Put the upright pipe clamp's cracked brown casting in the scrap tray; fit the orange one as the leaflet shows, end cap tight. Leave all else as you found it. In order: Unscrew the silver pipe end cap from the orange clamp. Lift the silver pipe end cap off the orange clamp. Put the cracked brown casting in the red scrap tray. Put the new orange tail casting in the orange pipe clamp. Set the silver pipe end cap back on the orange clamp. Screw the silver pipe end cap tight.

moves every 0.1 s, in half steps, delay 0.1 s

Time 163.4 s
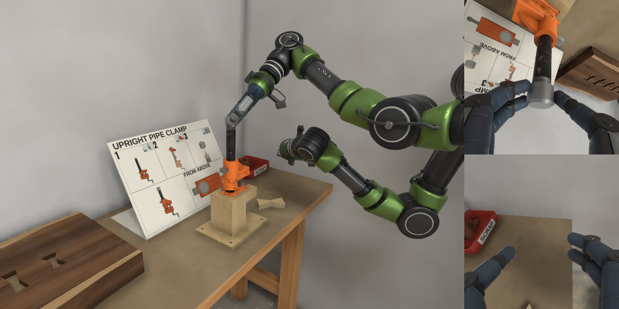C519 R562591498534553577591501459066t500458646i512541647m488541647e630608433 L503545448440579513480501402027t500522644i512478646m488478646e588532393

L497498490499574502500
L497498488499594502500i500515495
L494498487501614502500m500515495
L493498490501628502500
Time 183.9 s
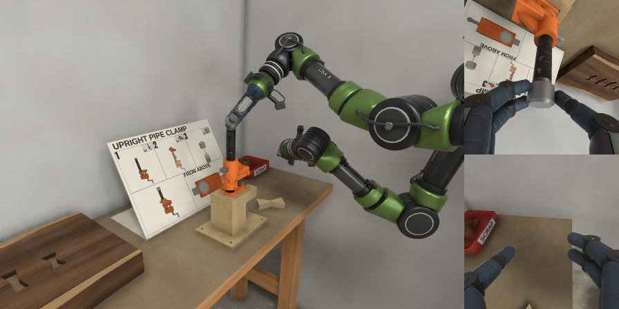C519 R562591498534553577591501459066t500458646i512541647m488541647e630608433 L502545448440579513479500402027t500522644i512478646m488479646e588532393

L499498490500572500500
L499498488500594500500
L494498487501614502500m500516495
L492498488501630502500
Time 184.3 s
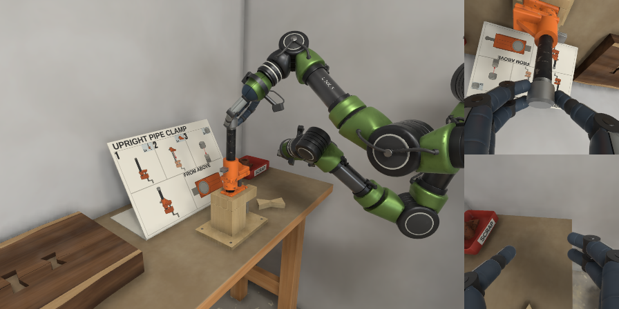C519 R562591498534553577591501459066t500458646i512541647m488541647e630608433 L502545448449580532447501415027t500522644i512478646m488479646e586546388

L493498490501638502500
L492498492501640502500
L490498494502640501500t500482494
L491498496504630501500
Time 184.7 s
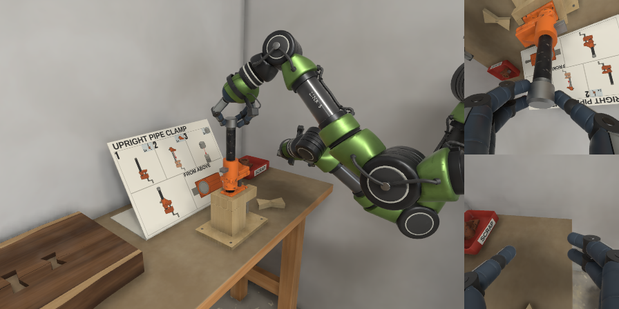C519 R561591498534553577591501459066t500458646i512541647m488541647e630608433 L502545448485580558403501475027t500522644i512478646m488479646e578554375

L493498498504612501500
L494498500504596501500
L496498501504578499500t500483494i500515495m500514495
L498498501504552499500
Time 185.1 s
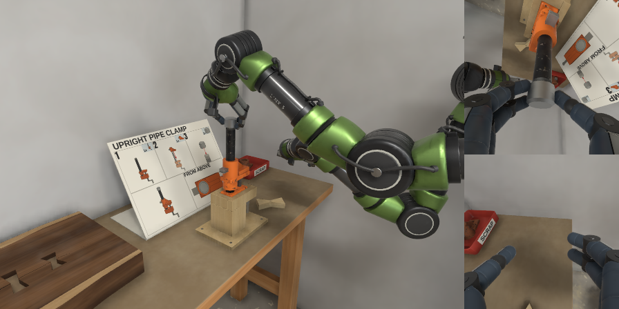C519 R561591498534553578591501459066t500458646i512541647m488541647e630608433 L501545448526580555409501542027t500522644i512478646m488479646e567542368

L501498498
hold
hold
hold
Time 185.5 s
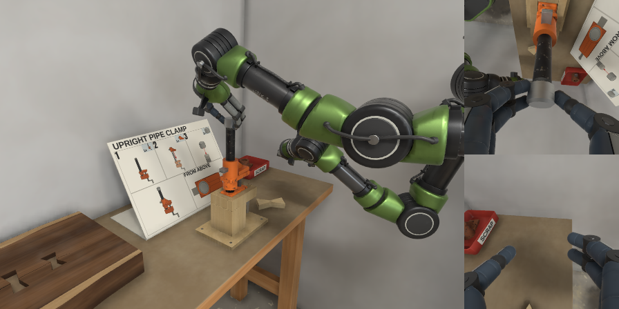C519 R562591498534553577591501459066t500458646i512541647m488541647e630608433 L501545448538579548421501561027t500523644i512478646m488479646e563530367

L503496497501494502500t500489496i500510497m500510497
L503496497501488502500t500497499i500502499m500502499
L505498496501468502500t500501500i500499500m500499500
L507498496500444500500t500502500i500498500m500498500
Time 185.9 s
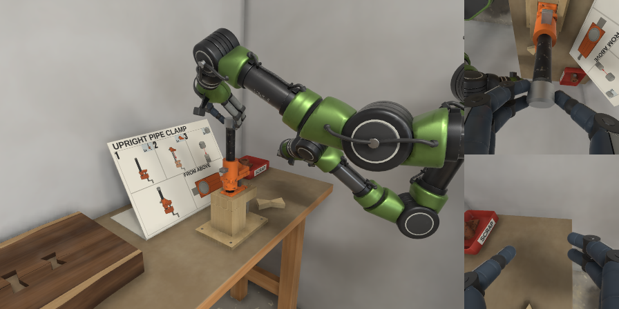C519 R562591498534553577591501459066t500458646i512541647m488541647e630608433 L501545448536579549419500559028t500523644i512478646m488479646e564533367

L511500495500416500500t500503500i500497500m500497500
L513500494500396500500t500503500
L513498496500384500500i500498500
L514498498500378500500i500498500m500497500
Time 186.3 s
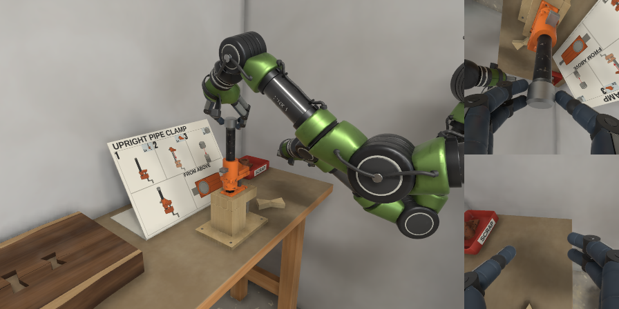C519 R561591498534553577591501459066t500458646i512541647m488541647e630608433 L501546448514579559403500523034t500526644i512475646m488475646e570549369

L513496501501376502500t500502500
L511498501501376502500t500502501i500498501
L511498503499376502500m500498500
L509498504498378501500
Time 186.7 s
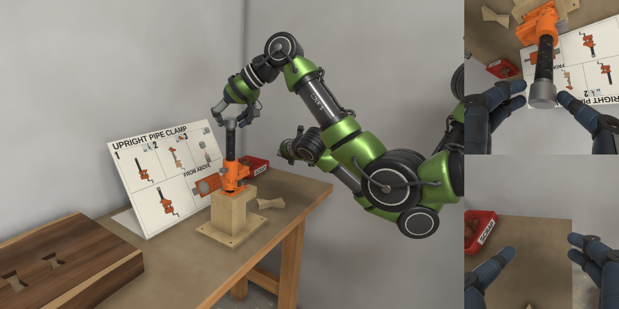C519 R562591498534553577591501459066t500458646i512541647m488541647e630608433 L502546448473579555411501455039t500528645i512473646m488473646e581556378

L509496504498388501500
L507496504498400501500
L507496504497414503500
L506496500497442503500
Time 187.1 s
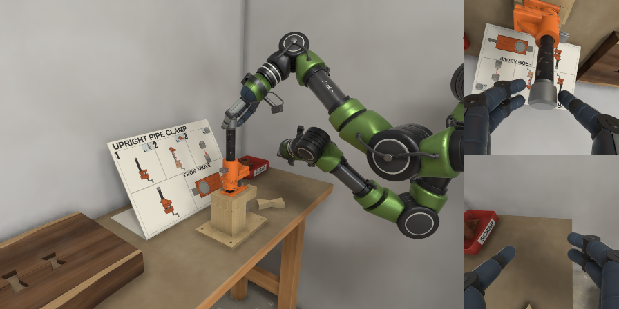C519 R562591498534553577591501459066t500458646i512541647m488541647e630608433 L502546449446579528456501410041t500529645i512472647m488471646e587544389

hold
hold
hold
hold
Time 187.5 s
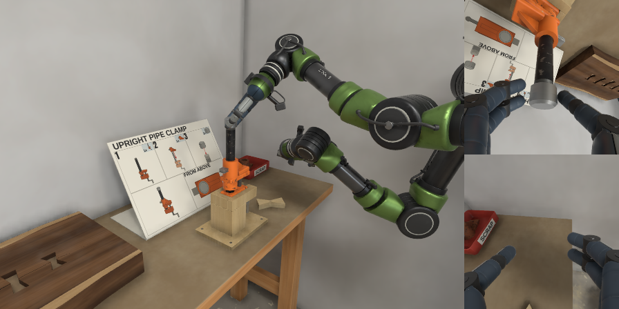C519 R562591498534553577591501459066t500458646i512541647m488541647e630608433 L503546449439579512480500402041t500529645i512472647m488471646e588532393

hold
hold
Lt500495500i500506500m500504500
hold
Lt500495500m500504500
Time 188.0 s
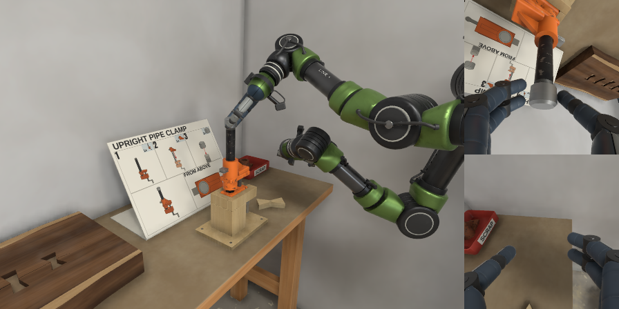C519 R562591498534553577591501459066t500458646i512541647m488541647e630608433 L503546449439579512480500402037t500527645i512474647m488473646e588532394

Lt500501500i500504500m500504500
Lt500499500i500501500m500501500
Lt500490497i500508498m500506499
Lt500484495i500511496m500509497
Lt500488496i500509497m500506498
